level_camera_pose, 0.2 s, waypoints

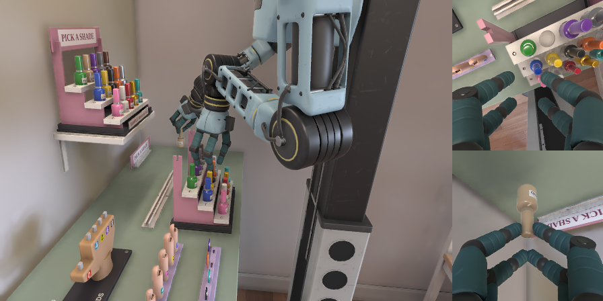R -166 382 1170, -48 81 34, -58 0 -82, 8, tips 18 -12 129, 19 12 130, -19 5 127, -19 -5 127. L -25 313 708, -9 100 3, 47 2 88, 29, tips 19 22 131, 19 -23 131, -19 -22 131, -19 22 131. Base. Camera 511, 2 37 93, 100 -6 0
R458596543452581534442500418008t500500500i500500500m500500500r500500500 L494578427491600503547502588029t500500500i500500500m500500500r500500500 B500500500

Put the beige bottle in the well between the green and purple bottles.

R458584505439579511479497402000t500518491i500470481m500477485r500523485 L502582411493600502597507479029i500499500r500501500 B500501500
